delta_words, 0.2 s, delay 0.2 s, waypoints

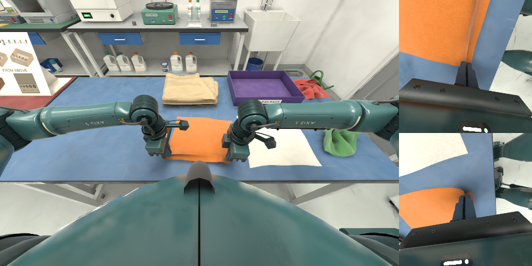R 108 434 234, -9 100 0, -6 0 -100, 3. L -117 433 251, 9 100 0, -7 1 -100, 2. Base. Head 0 52. Camera 468, 0 78 62, 100 0 0

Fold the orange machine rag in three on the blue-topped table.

R right 1 up 1 tipaway 0 open 2 L up 2 tipaway 0 open 3 B500500500 E499500
